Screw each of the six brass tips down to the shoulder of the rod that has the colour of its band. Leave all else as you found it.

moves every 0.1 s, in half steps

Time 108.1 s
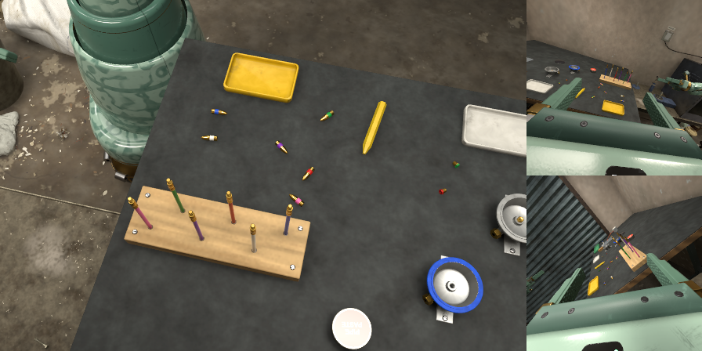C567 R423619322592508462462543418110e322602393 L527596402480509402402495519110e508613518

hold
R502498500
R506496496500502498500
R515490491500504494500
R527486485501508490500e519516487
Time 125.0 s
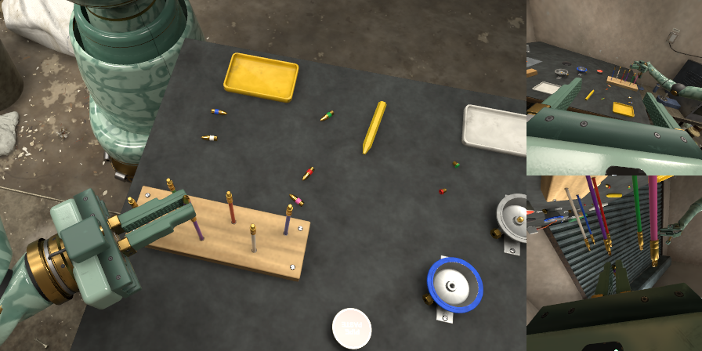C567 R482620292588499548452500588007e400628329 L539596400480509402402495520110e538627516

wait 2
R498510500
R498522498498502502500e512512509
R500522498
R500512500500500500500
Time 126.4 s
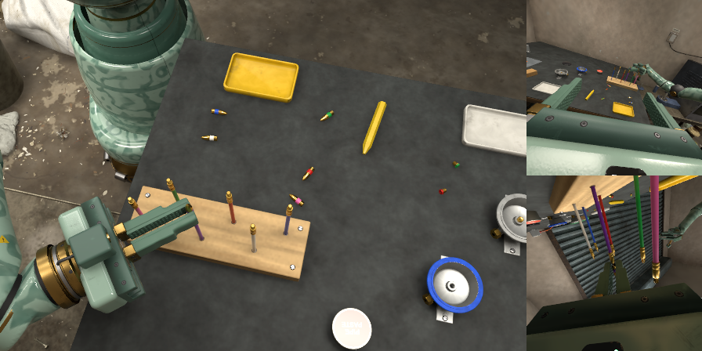C567 R482625292588500547453500588007e402630330 L539596400480509402402495520110e538627516

hold
R500502502489500521511
R500502502475500545500
R502502504462500570500
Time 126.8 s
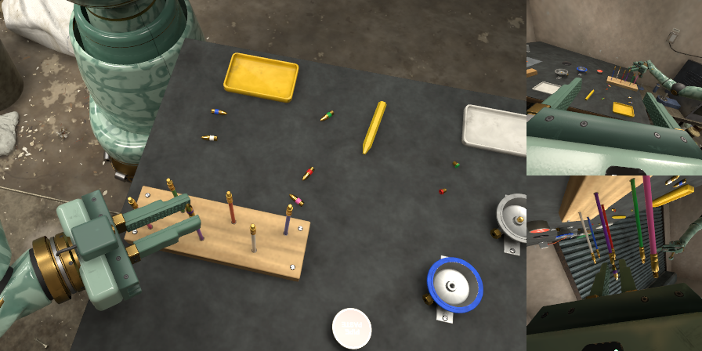C567 R483626292586524546452500588018e400628328 L539596400480509402402495520110e538627516

R502500504453500588500
R502504502449496593500
R500508500447486591500
R498508500448456571500
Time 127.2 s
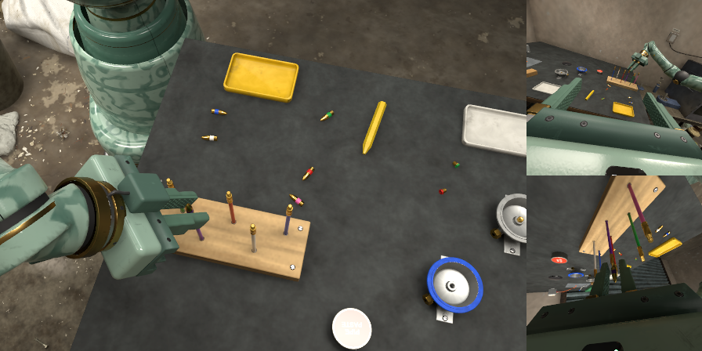C567 R483627292547583530445500584018e406608323 L539596400480509402402495519110e538627516

R494506502453424551500
R492506502456404538500
R494506502456400528500
R496506500457396518500
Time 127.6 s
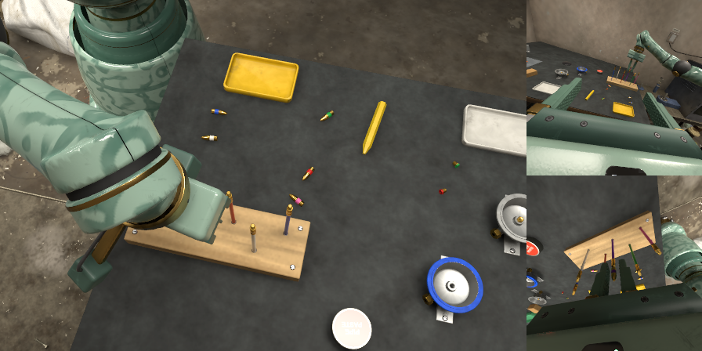C567 R482629292507598517405501531018e424594328 L539596400480509402402495520110e538627516

R498508498459394510500e500516500
R498506498470390502500e482518493
R498504498482390499500e482512491
R500500500494390498500
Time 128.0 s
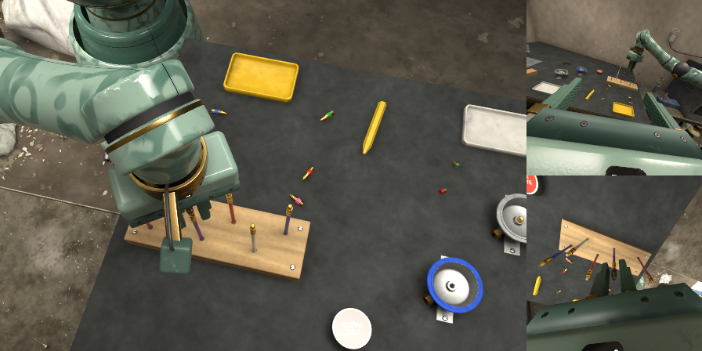C567 R481630291499600499412499453018e423597327 L539596400480509402402495520110e538627516

R500500502498388500500e496506500
R500500502500388500500
R500498500500386500500e498498500
R500500500500386500500
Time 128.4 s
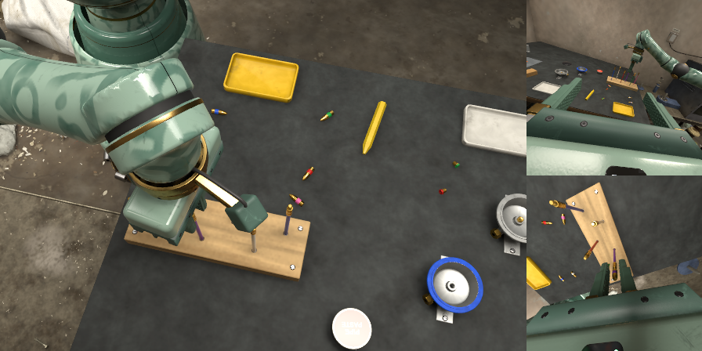C567 R482630291500600500474500403018e423598327 L539596400480509402402495520110e538627516

R500498500500392500500
R500500502500412500500
R498498502500432500500
R498500502500464500500
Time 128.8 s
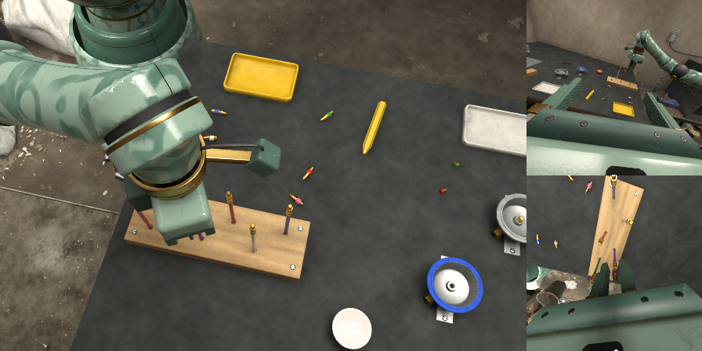C567 R482630291500600500528500404018e424600328 L539596400480509402402495520110e538627516

R500500500500488500500
hold
hold
R498496500500550500493
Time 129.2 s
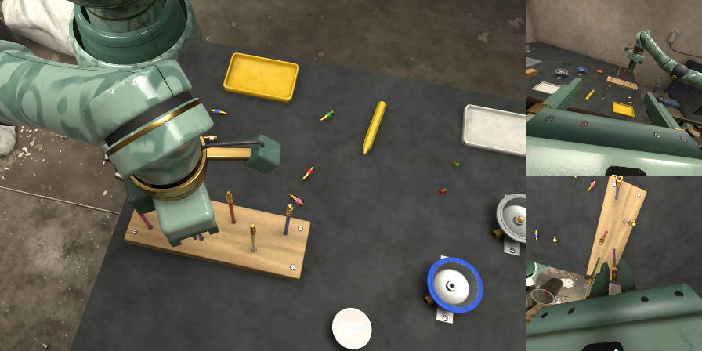C567 R482630291500600500531500405017e424600328 L539596400480509402402495520110e538627516

R498494500500600500500
R498496500500624500496
R498498500502624500500
R498498500500626498497
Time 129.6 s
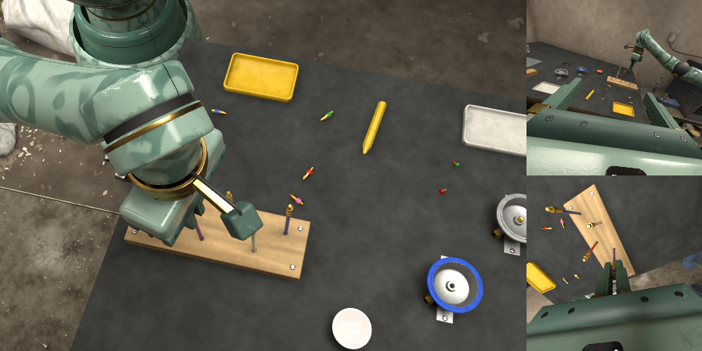C567 R482630291500600501447500415007e423596327 L539596400480509402402495520110e538627516

R498498500500624498500
R498498500500624500500
R498500500500624500500
R498500500500626498500
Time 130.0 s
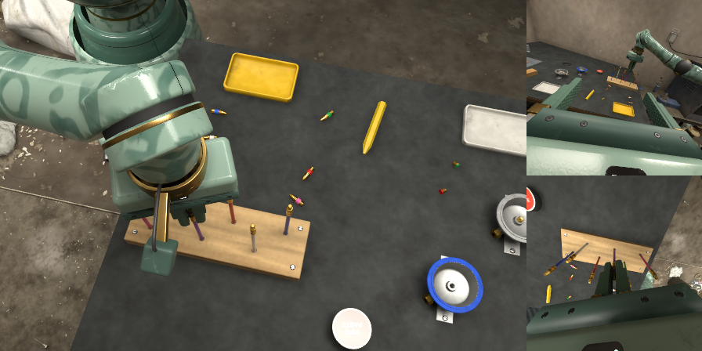C567 R482630291500600500401500489007e421593326 L539596400480509402402495520110e538627516

R498500500502624498500
R498500500502622500500
R498500500502624500500
R498500500500624498500
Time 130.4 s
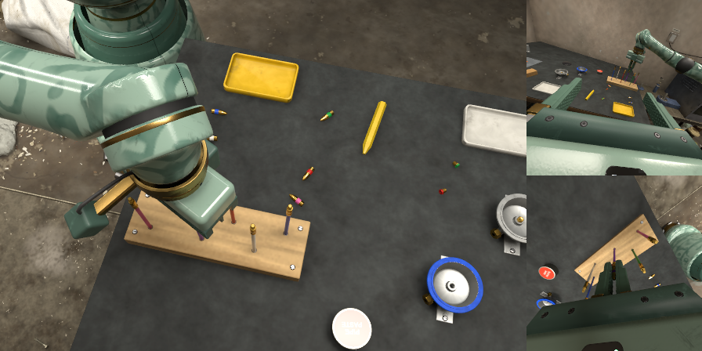C567 R482630291500600500421500562007e420589325 L539596400480509402402495520110e538627516

R498500500500626498500
R498500500500624498500
R498500500500622498500e494476498
R498500500500622498500
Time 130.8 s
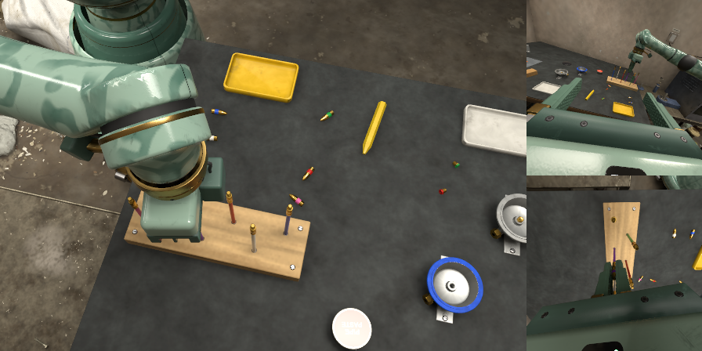C567 R482630291500600500511500599007e418585325 L539596400480509402402495520110e538627516

R498500500502624498500
R498500500502622500500
R498500500500622500500
R498500500500622500500
